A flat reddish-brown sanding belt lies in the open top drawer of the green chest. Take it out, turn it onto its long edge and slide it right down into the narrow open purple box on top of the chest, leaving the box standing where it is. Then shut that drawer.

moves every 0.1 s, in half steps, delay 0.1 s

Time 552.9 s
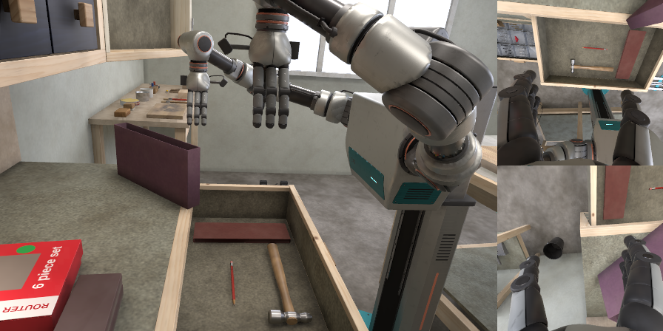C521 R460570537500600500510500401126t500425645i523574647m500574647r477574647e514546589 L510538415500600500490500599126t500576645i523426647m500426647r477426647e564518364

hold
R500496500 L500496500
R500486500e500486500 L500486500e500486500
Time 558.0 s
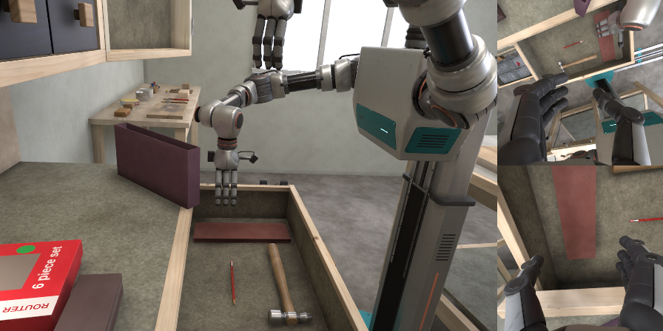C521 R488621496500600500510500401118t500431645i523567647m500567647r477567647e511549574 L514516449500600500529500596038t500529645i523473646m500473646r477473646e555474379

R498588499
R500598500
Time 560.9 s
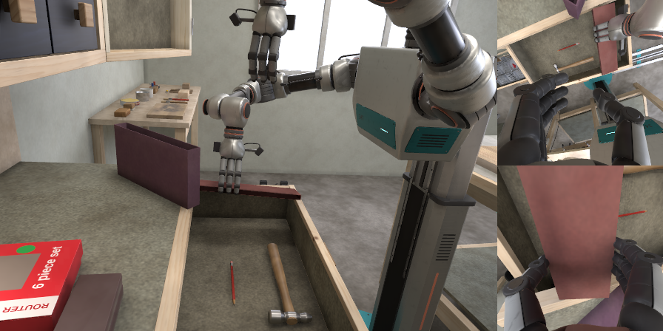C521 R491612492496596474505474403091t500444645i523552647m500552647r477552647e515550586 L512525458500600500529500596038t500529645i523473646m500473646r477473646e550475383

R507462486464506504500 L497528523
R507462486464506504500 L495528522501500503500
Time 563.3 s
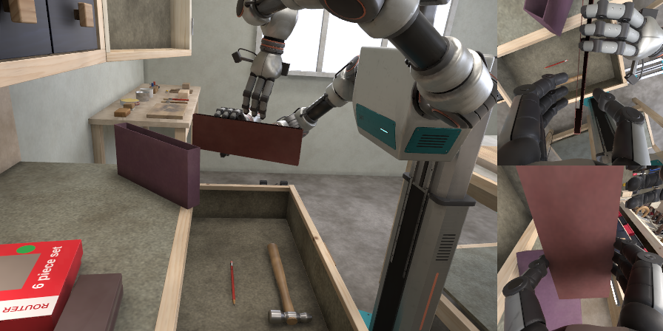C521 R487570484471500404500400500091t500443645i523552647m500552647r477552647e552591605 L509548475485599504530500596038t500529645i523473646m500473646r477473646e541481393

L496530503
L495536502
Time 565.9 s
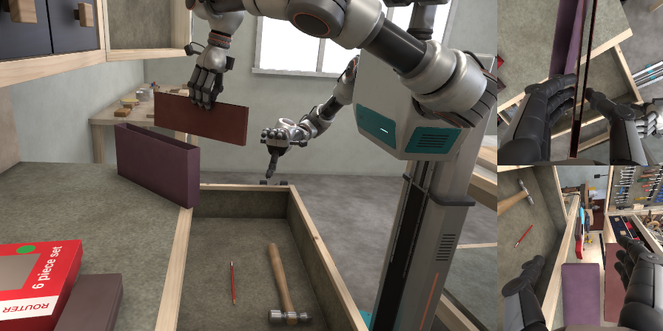C521 R524589496475510404498401490113t500433644i523565647m500565647r477565647e579590624 L470546480480598499549511587010t500514644i523487646m500486646r477486646e530488413

R588550492508496497500 L404496511492516507500
R587550493510494498500 L418500511492514507500
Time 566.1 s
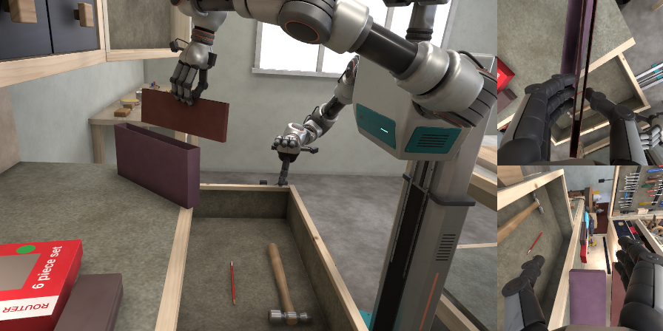C521 R534594495476514404497401487114t500433644i523565647m500565647r477565647e583589626 L459545481478597497554515583010t500514644i523487646m500486646r477486646e528491421

R583546492508494497500 L437502508495510506500
R576542492508496497500e520498506 L457502505497508505500
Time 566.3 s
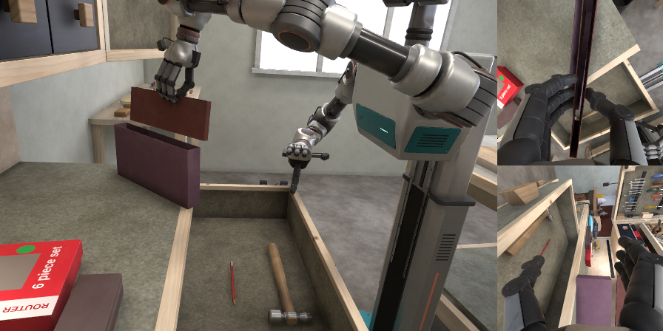C521 R543600494477517404497401483114t500433644i523565647m500565647r477565647e587588627 L449545482476597496558518579010t500514644i523487646m500486646r477486646e526495430

R559532495505496498500e513498505 L478500502
R540522496504496497500e512500502 L495500502
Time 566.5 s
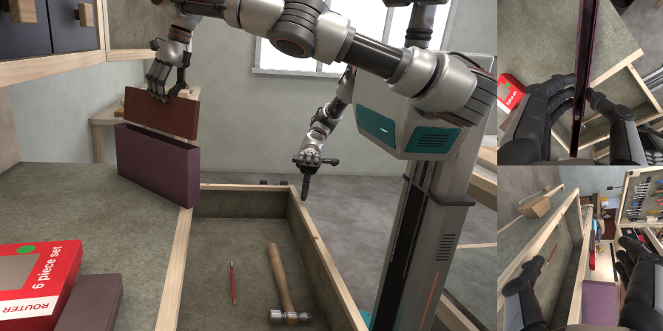C521 R552605493478520404496402481114t500433644i523565647m500565647r477565647e589588628 L444545483475597495561519577010t500514644i523487646m500486646r477486646e525498436

R522512498e510502498
Re503500499
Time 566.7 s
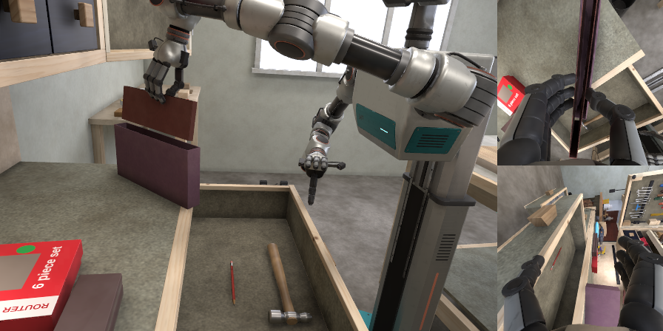C521 R557607493480521404495402479114t500433644i523565647m500565647r477565647e591588628 L444545483475597495561520577010t500514644i523487646m500486646r477486646e525498437

hold
hold
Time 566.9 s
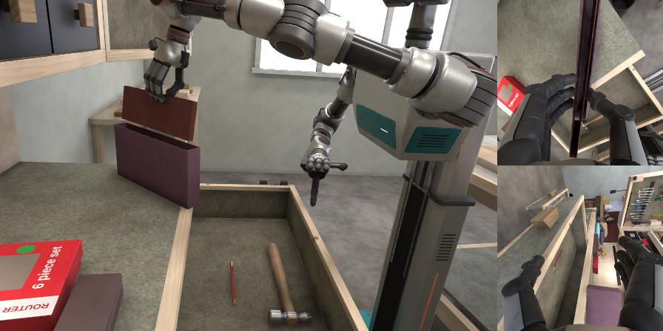C521 R558608492480521404495402479114t500433644i523565647m500565647r477565647e591588628 L444545483474596495561520577010t500514644i523487646m500486646r477486646e525498436

R515514501t500505500i500497500m500497500r500497500 L497520501502498501500
R530532502t500510500i500491500m500492500r500491500 L497542501503496499500
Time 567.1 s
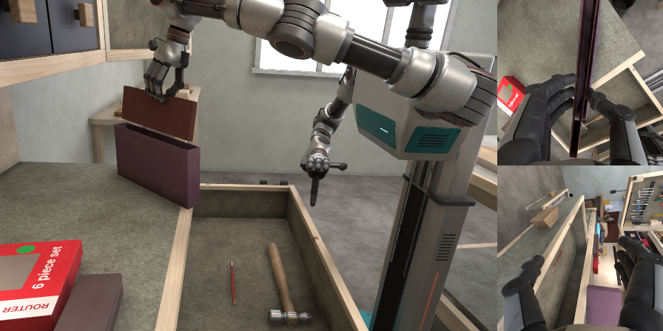C521 R558608493480522404495402479114t500433644i523565647m500565647r477565647e591588628 L444545483474596495561520577010t500514644i523487646m500486646r477486646e525498436

R541552503t500513500i500488500m500488500r500488500 L496556498505498498500
R543570504i500488500m500488500r500488500 L495562493507500495500
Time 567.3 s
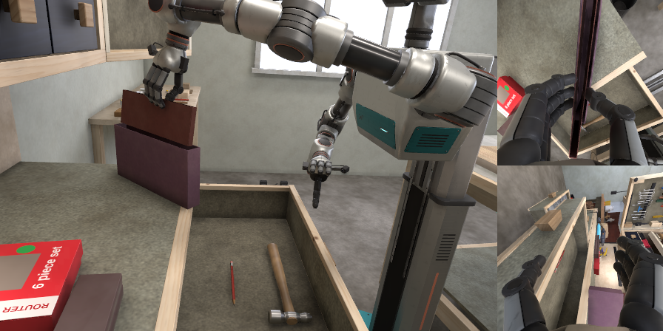C521 R561611493481522404495402479107t500437645i523562647m500561647r477561647e600590627 L443550483474597496559519578010t500514644i523487646m500486646r477486646e524500436

R530584502t500507500i500488500m500488500r500488500 L494562490508500493500
R515594501502502501500t500505500i500488500m500488500r500488500 L494558490510500494500
